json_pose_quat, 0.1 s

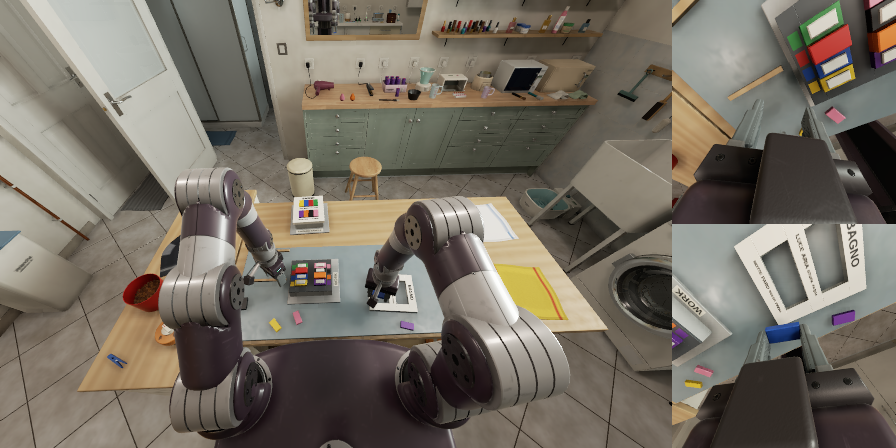R 327 -157 116, 0 -2 -100, -34 -94 1, 44. L 406 202 111, 0 -1 -100, -63 -77 1, 56. Base. Camera 20 -3 853, 65 -2 -76, -3 -100 0
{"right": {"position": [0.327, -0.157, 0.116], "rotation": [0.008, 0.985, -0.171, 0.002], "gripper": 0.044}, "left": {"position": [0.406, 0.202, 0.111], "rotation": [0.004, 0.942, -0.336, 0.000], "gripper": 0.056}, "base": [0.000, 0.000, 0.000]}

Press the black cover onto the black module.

{"right": {"position": [0.349, -0.091, 0.120], "rotation": [-0.001, 0.993, -0.119, 0.000], "gripper": 0.033}, "left": {"position": [0.395, 0.229, 0.109], "rotation": [0.004, 0.896, -0.444, -0.001]}}
